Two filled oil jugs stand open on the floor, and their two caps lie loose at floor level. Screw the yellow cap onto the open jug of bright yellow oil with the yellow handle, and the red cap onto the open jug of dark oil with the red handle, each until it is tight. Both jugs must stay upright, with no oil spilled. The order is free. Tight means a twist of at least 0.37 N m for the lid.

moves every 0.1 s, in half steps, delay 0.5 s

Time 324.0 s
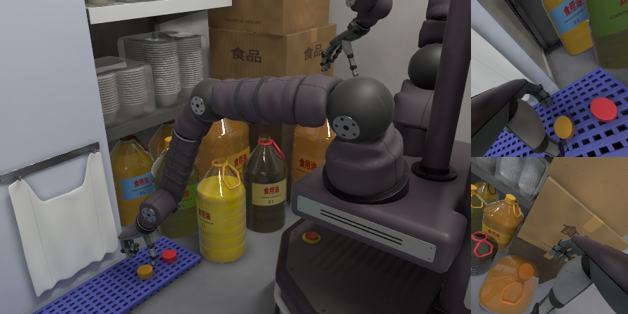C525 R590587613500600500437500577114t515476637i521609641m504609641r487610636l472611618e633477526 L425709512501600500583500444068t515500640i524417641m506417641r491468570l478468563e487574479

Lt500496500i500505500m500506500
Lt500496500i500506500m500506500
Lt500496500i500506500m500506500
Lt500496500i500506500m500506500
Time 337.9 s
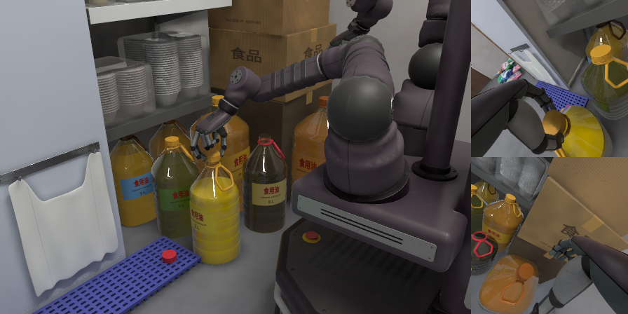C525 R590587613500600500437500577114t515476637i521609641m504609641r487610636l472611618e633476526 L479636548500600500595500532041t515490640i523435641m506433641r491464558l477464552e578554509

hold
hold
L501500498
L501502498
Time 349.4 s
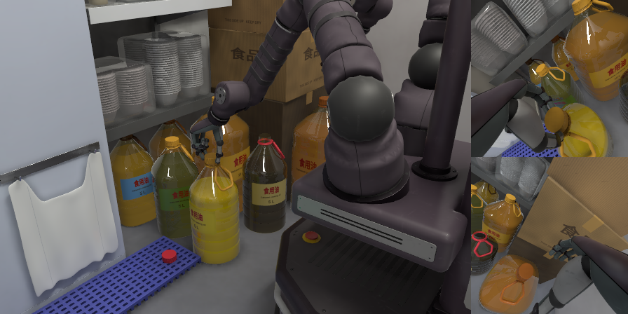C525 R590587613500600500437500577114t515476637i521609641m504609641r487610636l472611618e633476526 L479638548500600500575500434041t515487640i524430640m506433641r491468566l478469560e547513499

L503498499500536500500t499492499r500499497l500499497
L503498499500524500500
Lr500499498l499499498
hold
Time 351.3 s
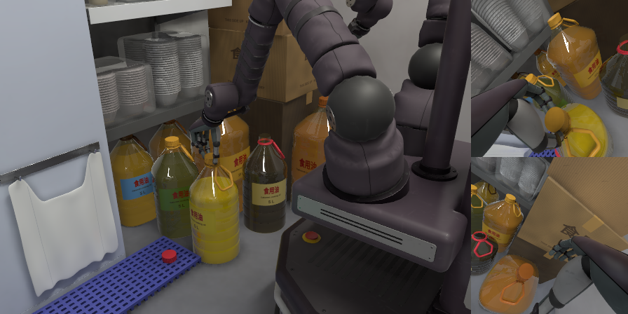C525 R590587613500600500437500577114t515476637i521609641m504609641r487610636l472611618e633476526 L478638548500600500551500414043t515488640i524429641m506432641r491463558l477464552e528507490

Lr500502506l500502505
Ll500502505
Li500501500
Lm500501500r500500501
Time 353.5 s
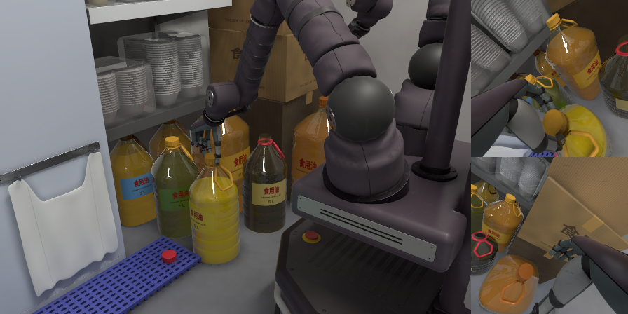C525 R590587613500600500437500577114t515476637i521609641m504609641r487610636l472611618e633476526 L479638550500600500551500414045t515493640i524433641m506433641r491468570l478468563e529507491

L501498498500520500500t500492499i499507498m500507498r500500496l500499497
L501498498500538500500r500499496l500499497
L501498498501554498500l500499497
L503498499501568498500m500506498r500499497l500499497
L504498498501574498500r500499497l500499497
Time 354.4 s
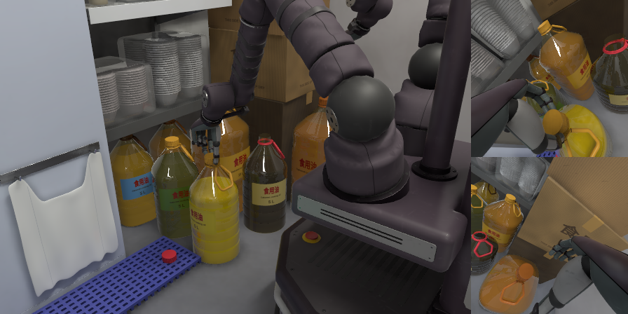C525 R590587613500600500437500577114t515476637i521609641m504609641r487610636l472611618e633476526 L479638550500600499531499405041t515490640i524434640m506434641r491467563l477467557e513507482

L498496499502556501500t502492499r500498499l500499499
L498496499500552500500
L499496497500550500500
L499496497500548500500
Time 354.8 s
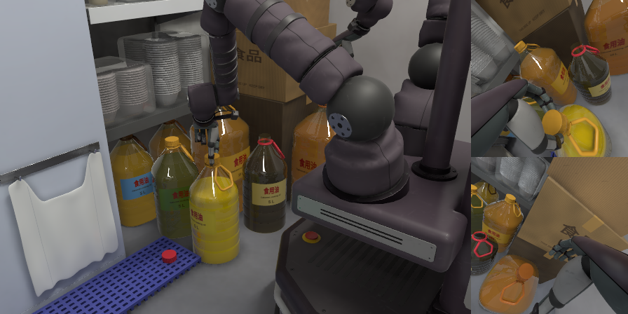C525 R590587613500600500437500577114t515476637i521609641m504609641r487610636l472611618e633477526 L480638550499600499488499401041t513490640i524435641m506434641r491465559l477466553e488516463

L500496496500548500500t497491499m500505499
L499498497501548498500
L501498498500496500500t494492499
hold
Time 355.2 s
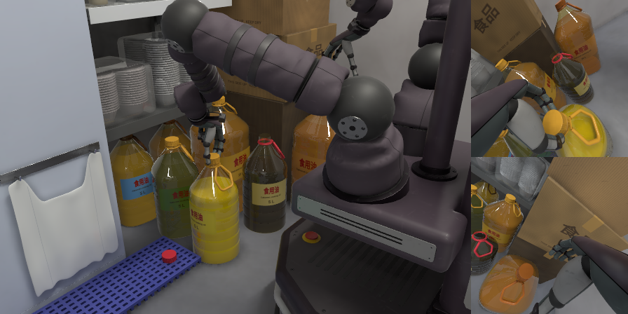C525 R590587613500600500437500577114t515476637i521609641m504609641r487610636l472611618e633477526 L480638550498600499456498410041t517491640i524435641m506435640r491464558l477465552e475532452

Lt492492499m501504498
hold
hold
L500498500500502500500
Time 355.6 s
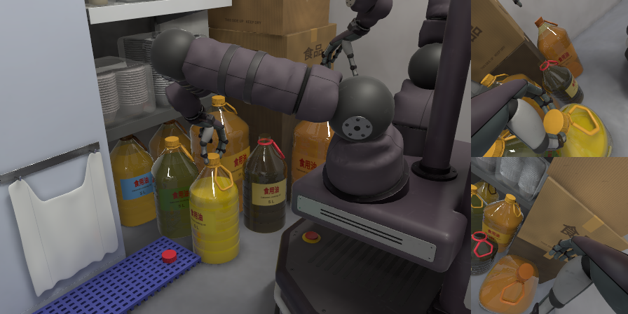C525 R590587613500600500437500577114t515476637i521609641m504609641r487610636l472611618e633476526 L480638550498600500435499424041t519490640i524434641m505435641r491463558l477465552e472541450

L500498500500506500500t497488498i499509497m500507497l500500501
L500498500500512500500t497484498i499510497m500509497
L500498500500518500500
L500498500500522500500
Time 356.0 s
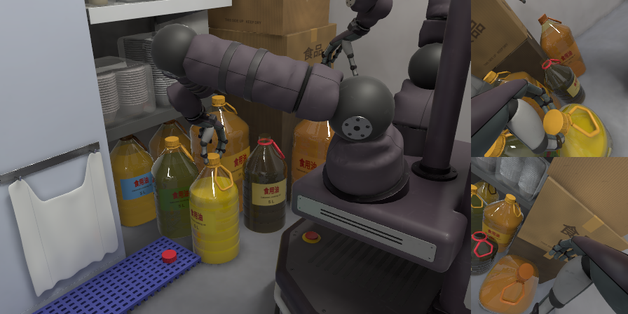C525 R590587613500600500437500577114t515476637i521609641m504609641r487610636l472611618e633476526 L480638550498600499444498417041t515490640i524434641m506435641r491463558l477465552e473537450

L501498498500524500500l500500499
L503498499500526500500
L503498499500526500500t493483497
L503498499500522500500
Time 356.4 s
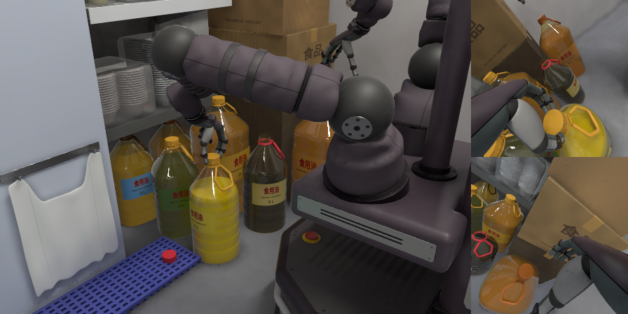C525 R590587613500600500437500577114t515476637i521609641m504609641r487610636l472611618e633476526 L480638550498600499440498420040t517490640i524435641m506435641r491463558l477465552e473539450

L501498498500516500500
L500498500500496500500t491483497m501507497
hold
Lt490484497
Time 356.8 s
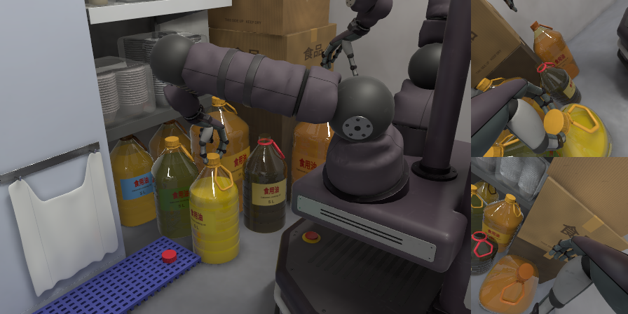C525 R590587613500600500437500577114t515476637i521609641m504609641r487610636l472611618e633476526 L480638550498600500430498429040t519490640i524435641m506436641r491463558l477465552e472543451

hold
hold
Lt494490499i499506499m500504499
Lt499498500i500501500m500501500
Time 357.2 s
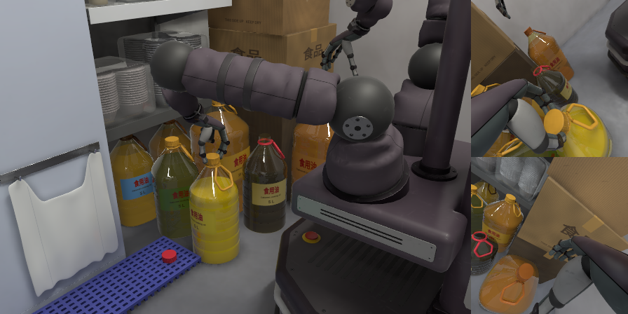C525 R590587613500600500437500577114t515476637i521609641m504609641r487610636l472611618e633476526 L480638550498600500428498430040t519490640i524435641m506436641r491463558l477465552e472544451

Lt500502500i500498500m500498500
Lt500503500i500496500m500496500
L501498498t498507499i500489499m500488499r500501502l500501502
Lt497519499i500478499m500476499r500502506l500502505
Li500479500m500478500r500504508l500501506
Lt498507500i499487500m500487500r500503508l500502506
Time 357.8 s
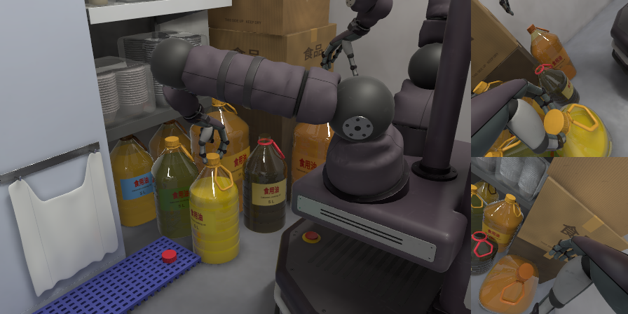C525 R590587613500600500437500577114t515476637i521609641m504609641r487610636l472611618e633476526 L480638550498600500430498429043t519492640i524434641m506435641r491463558l477465552e472543451

Lr500502506l500501505
Ll500502504
Lt500499500r500500502l500501503
hold
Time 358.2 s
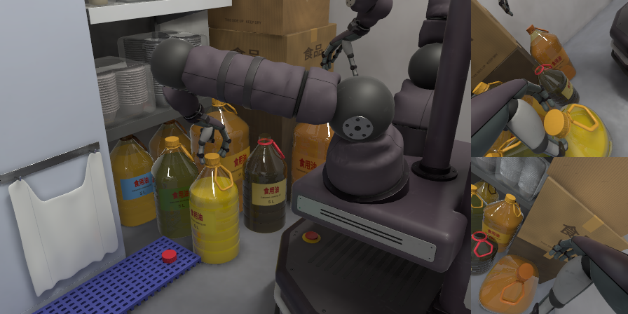C525 R590587613500600500437500577114t515476637i521609641m504609641r487610636l472611618e633476526 L480638550498600500429498430081t516509639i524413641m506413640r491466563l478466556e472543451

L500490500500498500500r500500501
L500472500500492500500
L498446499501482498500
L491414495502472497500
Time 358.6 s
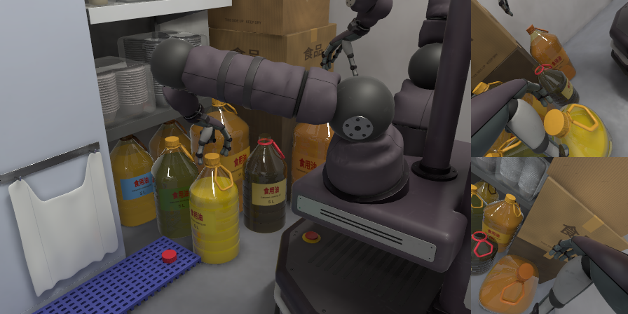C525 R590587613500600500437500577114t515476637i521609641m504609641r487610636l472611618e633476526 L480638550498600500429498430083t515507639i523409641m506409641r491468570l478469562e472543451

L476404485500464496500
L444420468500458496500
L414450452499456497500
L390476442501454498500
L383496438500456500500e496486446
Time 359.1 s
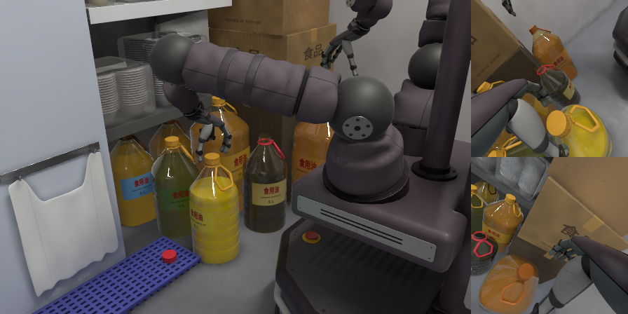C525 R590587613500600500437500577114t515476637i521609641m504609641r487610636l472611618e633476526 L480633550498600500433498425083t515507639i523409641m506409641r491468570l478469562e473537449

L383520438500456500500
L391546440500458500500
L405574449500460500500
L426598460500466500500
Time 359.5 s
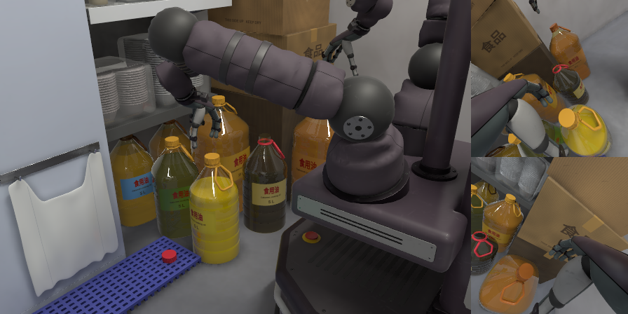C525 R590587613500600500437500577114t515476637i521609641m504609641r487610636l472611618e633476526 L470621545500600500453500412083t515507639i523409641m506409641r491468570l478469562e474527440

L448618470499470502500
L468630480501476503500
L481634489501480503500
L491638495501482503500
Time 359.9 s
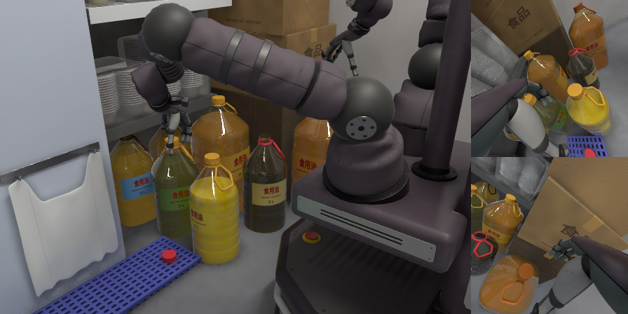C525 R590587613500600500437500577114t515476637i521609641m504609641r487610636l472611618e633477526 L451625535501600500476500403083t515507639i523409641m506409641r491468570l478469562e472528434

L497638498501484503500
L499638497500486500500
L501638498502486501500
L501636498502486501500
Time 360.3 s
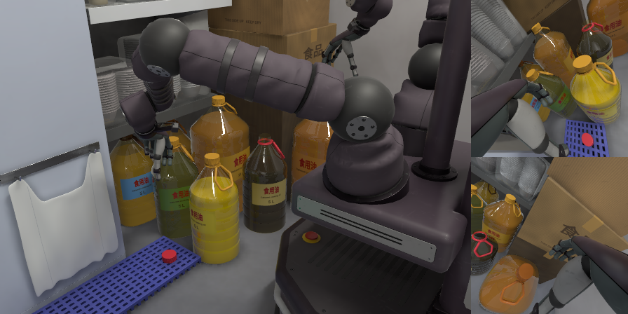C525 R590587613500600500437500577114t515476637i521609641m504609641r487610636l472611618e633477526 L443644530501600500493500400083t515507639i523409641m506409641r491468570l478469562e470536438

L502630501501486503500
L500616500499488502500
L500590500499492502500
L501560498500494500500
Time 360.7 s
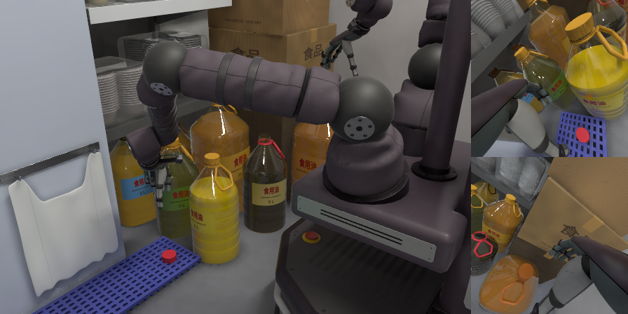C525 R590587613500600500437500577114t515476637i521609641m504609641r487610636l472611618e633477526 L442667530501600500502500400083t515507639i523409641m506409641r491468570l478469562e470549446

L501532498
L501512498502498501500
hold
hold
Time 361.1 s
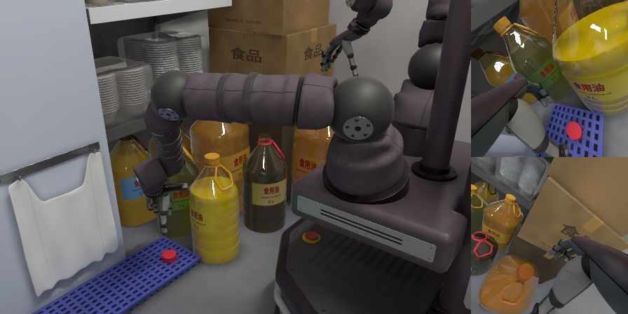C525 R590587613500600500437500577114t515476637i521609641m504609641r487610636l472611618e633477526 L442689530501600500510499400083t515507639i523409641m506409641r491468570l478469562e471564453

L500498500
hold
hold
L500520500t500494500i500504500m500505500
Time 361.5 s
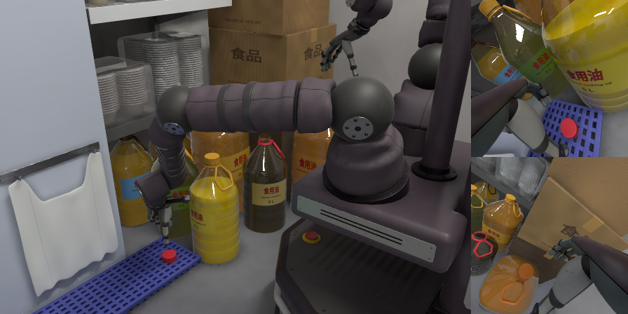C525 R590587613500600500437500577114t515476637i521609641m504609641r487610636l472611618e633477526 L442695529500600500512500401083t515507639i523409641m506409641r491468570l478469562e472567454

L499542502
L499572502t500495500i500505500m500505500
L497586505t500495500i500505500m500505500
L499588502i500505500m500505500
L499580502t500496500i500505500m500505500
L498560499t500497500i500505500m500505500
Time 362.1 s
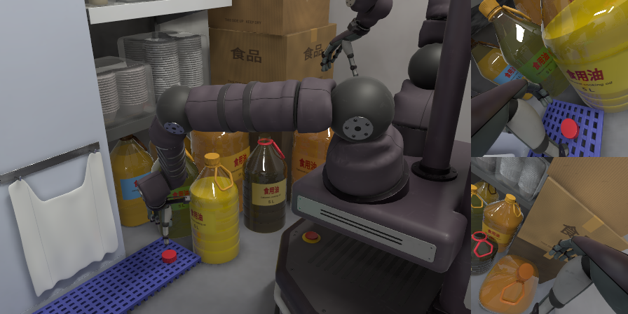C525 R590587613500600500437500577114t515476637i521609641m504609641r487610636l472611618e633477526 L442696530500600500512500401078t515504639i523411641m506412641r491468570l478469562e472570454

L499542497t500497500i500505500m500505500
L499522497t500497500i500505500m500505500
Lt500497500i500505500m500505500
Lt500497500i500505500m500505500
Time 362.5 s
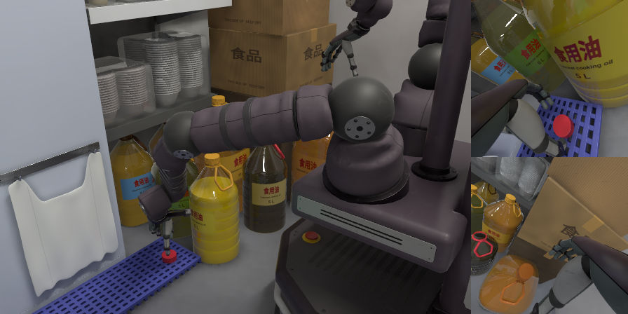C525 R590587613500600500437500577114t515476637i521609641m504609641r487610636l472611618e633477526 L442710530501600500512500401066t515498639i523417641m506418641r491468570l478469562e476587453

Lt500497500i500505500m500505500
Lt499497500i500505500m500505500
Lt499497500i500505500m500505500
Lt500497500i500505500m500505500
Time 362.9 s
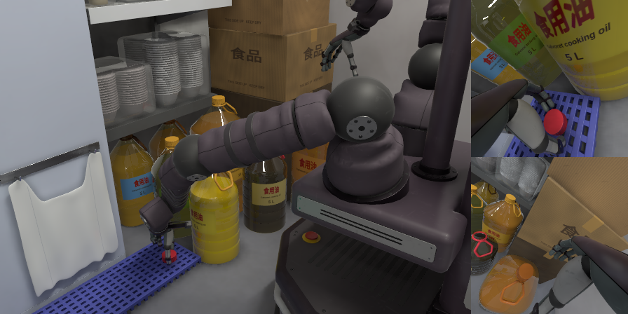C525 R590587613500600500437500577114t515476637i521609641m504609641r487610636l472611618e633477526 L441717530500600500512500401056t515494639i523423641m506424641r491468570l478469562e479595452

Lt500501500i500506500m500501500
Lt500498500i500501499m500501499
Lt500493500i500502499m500503499r500500498l500500499
Lt501487499i499503498m500505498r500500496l500500497
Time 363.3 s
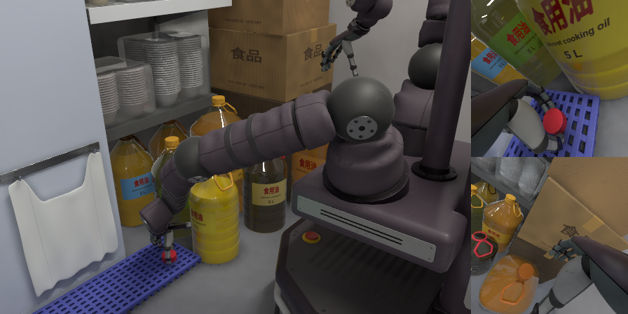C525 R590587613500600500437500577114t515476637i521609641m504609641r487610636l472611618e633477526 L441717530500600500512500401045t515491639i523430641m506431641r491468570l478469562e479595452

Lt501487498i499505498m500506498
Lt501487498i499507498m500507498r500500496l500499497
Lr500499496l500499497
L499486502l500499497
